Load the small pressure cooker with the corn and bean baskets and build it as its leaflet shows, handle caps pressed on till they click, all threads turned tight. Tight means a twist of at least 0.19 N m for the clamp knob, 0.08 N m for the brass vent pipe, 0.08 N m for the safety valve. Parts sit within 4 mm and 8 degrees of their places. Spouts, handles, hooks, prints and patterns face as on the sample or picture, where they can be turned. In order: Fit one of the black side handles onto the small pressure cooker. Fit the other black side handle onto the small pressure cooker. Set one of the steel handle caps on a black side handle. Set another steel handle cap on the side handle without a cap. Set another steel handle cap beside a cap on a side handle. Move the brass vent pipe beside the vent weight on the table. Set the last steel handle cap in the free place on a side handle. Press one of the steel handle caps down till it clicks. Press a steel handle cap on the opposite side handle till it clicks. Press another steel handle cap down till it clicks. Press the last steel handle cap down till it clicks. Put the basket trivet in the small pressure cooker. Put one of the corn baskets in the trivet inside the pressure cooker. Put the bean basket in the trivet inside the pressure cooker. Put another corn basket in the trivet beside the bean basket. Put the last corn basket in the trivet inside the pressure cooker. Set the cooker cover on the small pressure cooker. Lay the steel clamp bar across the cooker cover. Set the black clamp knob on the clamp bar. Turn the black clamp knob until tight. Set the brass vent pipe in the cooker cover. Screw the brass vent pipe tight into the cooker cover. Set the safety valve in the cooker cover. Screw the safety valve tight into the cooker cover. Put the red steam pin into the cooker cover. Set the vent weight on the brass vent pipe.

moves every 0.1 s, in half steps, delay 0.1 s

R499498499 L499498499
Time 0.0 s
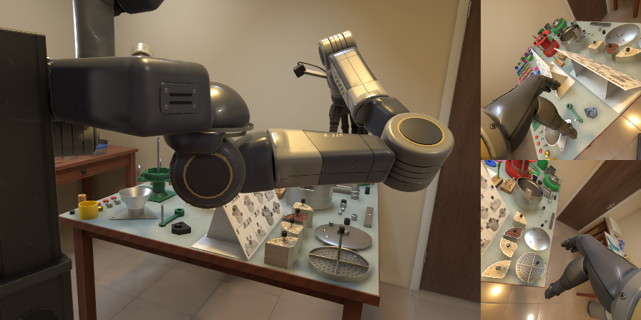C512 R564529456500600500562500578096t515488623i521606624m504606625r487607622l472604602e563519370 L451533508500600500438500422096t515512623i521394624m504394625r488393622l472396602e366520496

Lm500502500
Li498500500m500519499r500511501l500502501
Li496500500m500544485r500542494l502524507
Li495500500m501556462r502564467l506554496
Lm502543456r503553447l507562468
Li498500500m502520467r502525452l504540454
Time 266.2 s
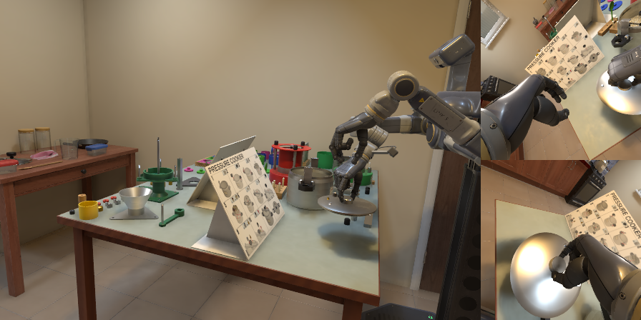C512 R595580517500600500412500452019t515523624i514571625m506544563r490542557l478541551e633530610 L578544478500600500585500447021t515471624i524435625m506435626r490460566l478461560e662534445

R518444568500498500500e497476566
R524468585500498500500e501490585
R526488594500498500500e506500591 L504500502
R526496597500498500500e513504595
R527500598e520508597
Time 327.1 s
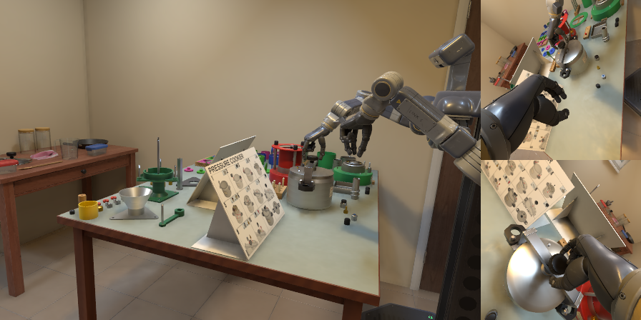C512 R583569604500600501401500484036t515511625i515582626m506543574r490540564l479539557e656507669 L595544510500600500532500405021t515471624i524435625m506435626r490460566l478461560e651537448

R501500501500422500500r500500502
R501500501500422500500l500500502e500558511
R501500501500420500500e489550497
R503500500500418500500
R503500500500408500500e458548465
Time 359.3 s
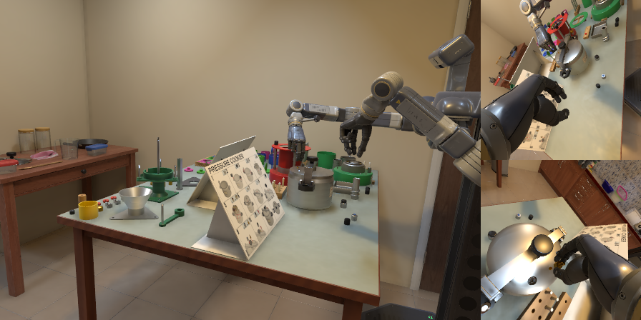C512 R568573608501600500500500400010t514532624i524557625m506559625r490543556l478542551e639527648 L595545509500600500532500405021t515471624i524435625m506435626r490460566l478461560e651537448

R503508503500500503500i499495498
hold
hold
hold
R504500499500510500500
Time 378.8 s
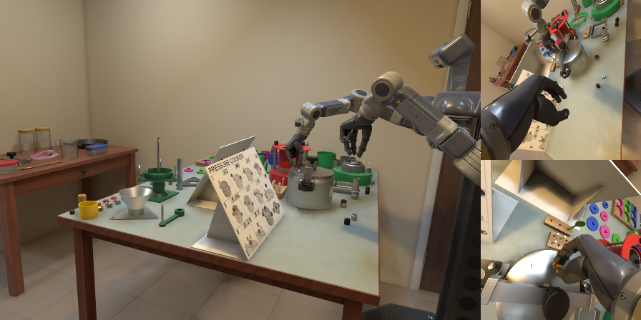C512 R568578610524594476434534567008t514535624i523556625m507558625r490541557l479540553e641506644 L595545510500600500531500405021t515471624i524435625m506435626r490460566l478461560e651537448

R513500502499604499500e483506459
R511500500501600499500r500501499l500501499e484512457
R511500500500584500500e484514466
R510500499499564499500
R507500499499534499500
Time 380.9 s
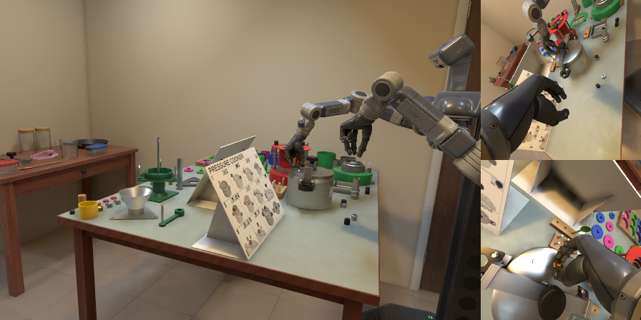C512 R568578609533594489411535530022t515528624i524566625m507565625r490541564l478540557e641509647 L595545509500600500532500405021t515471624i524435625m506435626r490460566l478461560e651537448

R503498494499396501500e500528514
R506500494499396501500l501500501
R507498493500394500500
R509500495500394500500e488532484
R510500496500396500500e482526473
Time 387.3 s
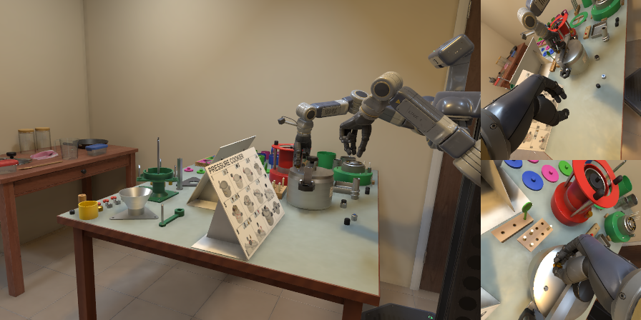C512 R568578610497594467508533594010t516533624i524555626m506560627r490543556l478542551e637508636 L594545510500600500531500405021t515471624i524435625m506435626r490460566l478461560e651537448

R500502494499404499500t499493500i501512500m500507499r500498502l500499501
R499502496500394500500t499495500i500511499m500505499r500499504l500499503e512498536
R497500494499392501500t500499500i500510499r500497505l501497504
R497500494499394501500i499507499r500499506l501499506e509508533
R497500494500396500500t500502500m500500499l500500504
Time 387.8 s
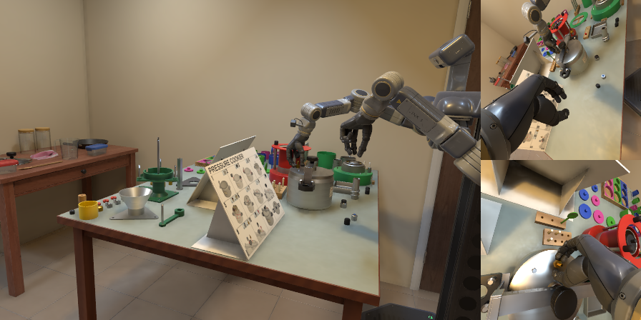C512 R568579609526594478430534562024t515527624i524567625m506566626r490540560l479539554e640507644 L595544509500600500532500405021t515471624i524435625m506435626r490460566l478461560e651537448

R499500493500396500500r500500504l500500503e505520523
R502500493499394501500i500501501m500499500l500500502
R504500493497394500500r500500502e498534516
R506500494500396500500i500500501r500500502l500500501e496530504
R506500494500396500500e490534493
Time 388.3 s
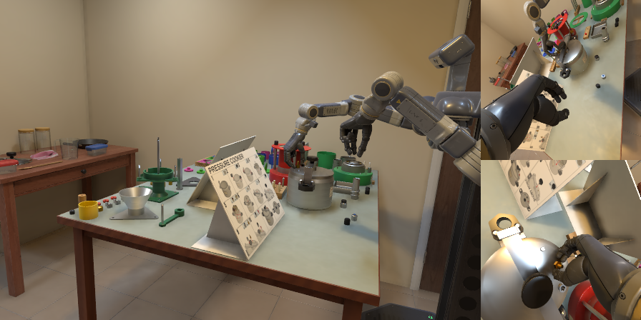C512 R568578608533594509410535474023t515528624i523568625m506565625r490540565l479539559e642513651 L595544510500600500532500405021t515471624i524435625m506435626r490460566l478461560e651537448

R509500495500394500500i501500501e485536484
R510502496500394500500i501499501e484528474
R511502497500394500500e484522466
R513500499500394500500
R511500500500398500500
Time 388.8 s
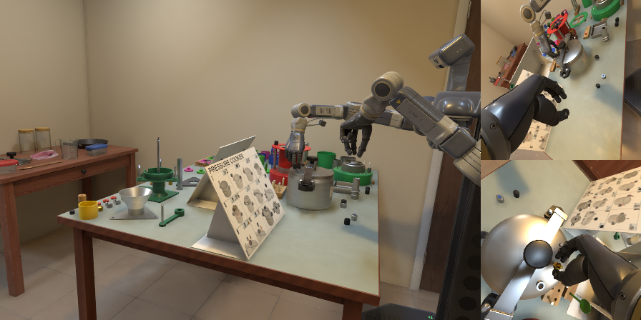C512 R568579608510594533474534410022t515528624i524565625m506565626r490540566l478539559e638520646 L595545509500600500532500405021t515471624i524435625m506435626r490460566l478461560e651537448

R510500502500416500500
R508500503500436500500
R507500504503464500500
hold
R504500502500500500500
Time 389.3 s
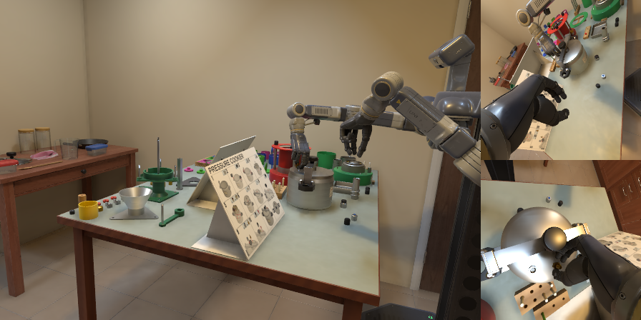C512 R569579608490594533529534411022t515528624i524565625m506565626r490540566l478539559e635523637 L595545509500600500532500405021t515471624i524435625m506435626r490460566l478461560e651537448

hold
Rt500504500i500497501m500495500
Ri500495500
Rt500504500i500494500m500494500
R503500503500502500500t500499500i500493500m500494500
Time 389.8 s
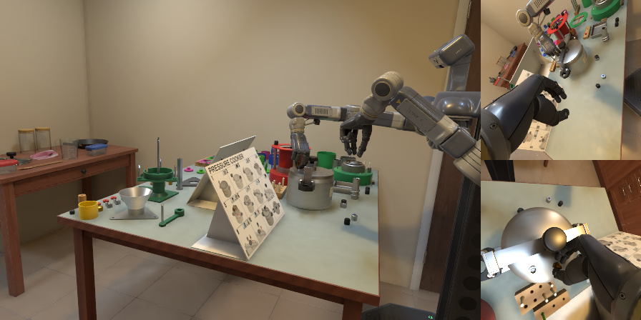C512 R569579608490594532529534410016t515530625i524562626m506561626r490540566l478539559e635523637 L595545509500600500532500405021t515471624i524435625m506435626r490460566l478461560e651537448

Ri500494500m500494500
R503500500500502500500i500494500m500499500
R503500500501506501500t500501500m500498499
R501500501501524501500t500509498i499496498m500496498r500500499e505492511
R500500503500546500500r500500497l501500498
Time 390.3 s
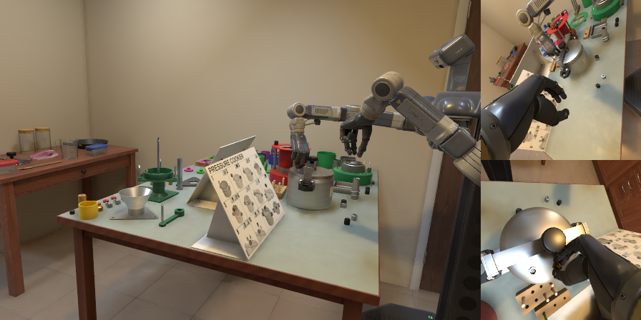C512 R569579608493594534520535408011t515530625i524554626m507557626r490540566l478539559e636523638 L595544509500600500532500405021t515471624i524435625m506435626r490460566l478461560e651537448

R496500504500572500500t501510497m500495498
R494500506500594500500t502509498r500500497l501500497
R496500507500604500500r500500497e517486541
R497500508501606501500t502509498i500497499m499493497l500500498e519476537
R498500510501606501500t503510498i499496499m499492497r500501498l500501498e516476529
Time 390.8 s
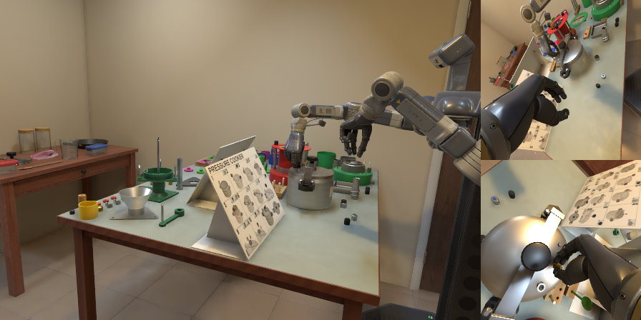C512 R568579608518594529452535420009t514532624i523554625m507558626r490540562l479539556e638521646 L595545509500600500532500405021t515471624i524435625m506435626r490460566l478461560e651537448

R501500510500606500500t503511497m499491496r500501498e514470517
R503500511500606500500t503512497i499495499m499490496l500501498e510468507
R505502511500606500500t503512496i499494498m499489495r499501498e507466499
R507502510501606499500t503513496m499488495
R510502510501606499500
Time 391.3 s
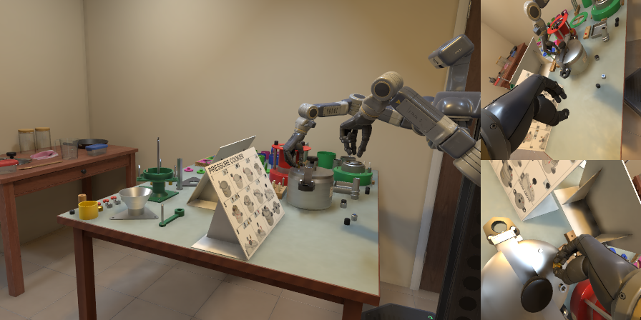C512 R567579609534594497406534508008t515533624i524554625m506558626r490541559l479541553e642510650 L595544509500600500532500405021t515471624i524435625m506435626r490460566l478461560e651537448

R511502509501604499500t503515495i498493497m499487494r500501498l500501499e494480473
R513502507501604499500e489484466
R514502506501606499500t502517494i498492496m499486493r500501498l500501498e487494463
R515502505500606497500e484502460
R516502502500604497500e484506457
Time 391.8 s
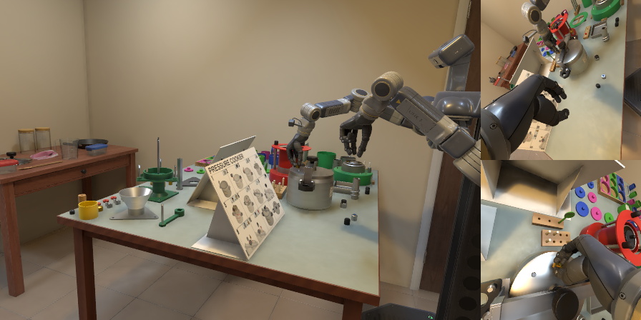C512 R567579610518594471449534579007t516533624i524553625m506558626r490542557l478542552e641507644 L595545510500600500531500405021t515471624i524435625m506435626r490460566l478461560e651537448

R516502499500602497500e484512457
R514500497500586497500e485516464
R513500496499562499500i498493498r500501499e488514476
R510500496499534499500
hold
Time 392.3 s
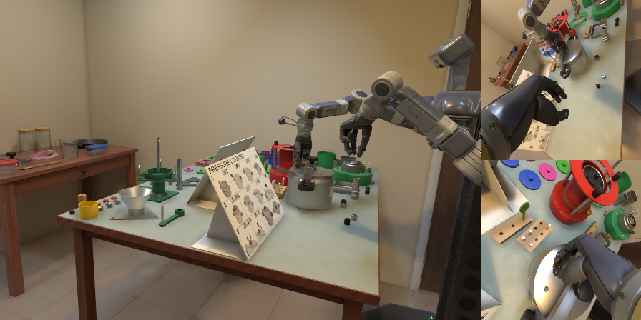C512 R568579611493594467518534592007t516533624i524553625m507558626r490543556l478542551e637508636 L595545510500600500532500405021t515471624i524435625m506435626r490460566l478461560e651537448

hold
R504498502500500500500
hold
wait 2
R506500497t502515495i499495498m499488494
R506500494499494499500t501506498i499498499m500495498
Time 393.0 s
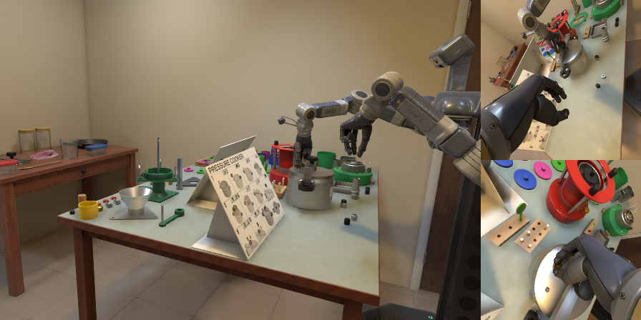C512 R569579611492594468521533592007t516533624i524553625m507557626r490543556l478542551e637509635 L595545509500600500532500405021t515471624i524435625m506435626r490460566l478461560e651537448

R503502494499474499500t500499500i500501500m500501500
R502502496497450500500t500498500i500502500m500502500
R499500496497422500500t499497500i500502500m500504500e509490524
R497500497500402500500t499496500i500503500m500505500
R496502496500396500500t499493500i499509499m500507499r500498503l501498502
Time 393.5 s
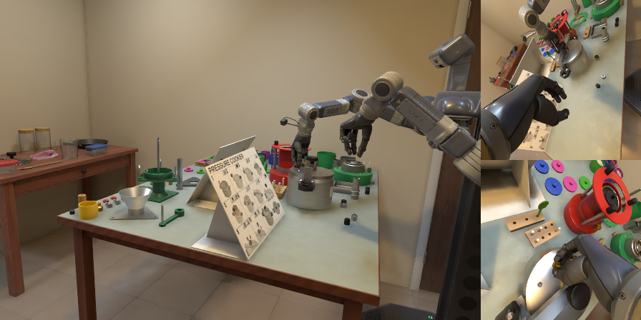C512 R568579610508594467478534591014t516530624i524558626m507560626r490543556l478542551e638507639 L595544510500600500531500405021t515471624i524435625m506435626r490460566l478461560e651537448

R496500493500394500500t499497500i500509499r500497504l500499503e511502531
R497500494500394500500t499500500i499509499r500498506l501498506e512504530
R499500496499394501500i500507500l500500504
R500500494499394501500r500500503l500499502e505524528
R500500494500396500500r500500502l500500502
